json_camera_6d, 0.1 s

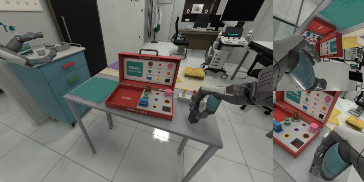R 258 89 461, -26 78 57, 2 -59 81, 25, tips 21 34 153, 30 78 155, 6 81 154. L -379 -196 446, 66 -63 40, -58 -77 -25, 52, tips 21 -22 153, 30 -94 155, 6 -94 154. Base. Head -6 36. Camera 441, 0 -81 -59
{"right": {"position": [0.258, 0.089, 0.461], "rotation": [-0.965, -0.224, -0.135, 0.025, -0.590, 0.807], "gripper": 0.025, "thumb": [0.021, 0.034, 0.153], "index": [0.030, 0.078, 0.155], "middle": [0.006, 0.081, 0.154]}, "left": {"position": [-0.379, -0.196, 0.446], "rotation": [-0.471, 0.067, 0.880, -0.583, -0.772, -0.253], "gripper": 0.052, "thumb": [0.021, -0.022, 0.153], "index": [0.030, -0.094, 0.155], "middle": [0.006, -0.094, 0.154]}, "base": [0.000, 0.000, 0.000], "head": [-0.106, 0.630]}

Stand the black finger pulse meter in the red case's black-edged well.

{"right": {"position": [0.213, 0.056, 0.478], "rotation": [-0.956, -0.289, -0.046, 0.138, -0.584, 0.800], "gripper": 0.011, "thumb": [0.022, 0.041, 0.152], "index": [0.030, 0.072, 0.153], "middle": [0.006, 0.079, 0.154]}, "left": {"position": [-0.380, -0.196, 0.446], "rotation": [-0.470, 0.067, 0.880, -0.583, -0.772, -0.253], "gripper": 0.052, "thumb": [0.022, -0.022, 0.153], "index": [0.030, -0.094, 0.155], "middle": [0.006, -0.094, 0.154]}, "base": [0.000, 0.000, 0.000], "head": [-0.106, 0.630]}
